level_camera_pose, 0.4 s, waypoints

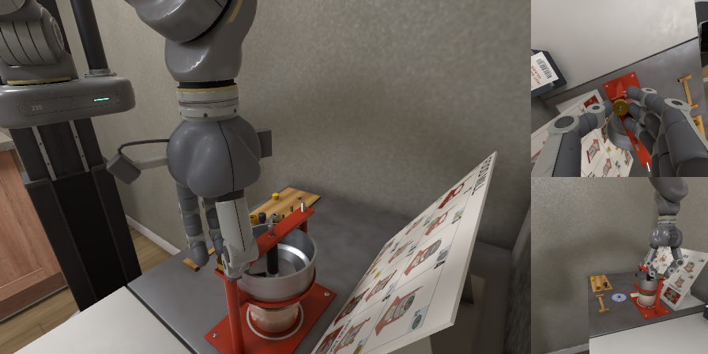R -59 231 287, -1 100 0, -42 0 91, 23, tips 0 -23 175, 30 19 177, 0 24 178, -30 19 177. Base. Camera 426, -2 41 91, 100 5 0
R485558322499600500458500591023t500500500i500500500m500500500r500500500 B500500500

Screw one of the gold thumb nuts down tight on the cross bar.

R485558322500600500540500592008t500515495i500493498m500488496r500493498
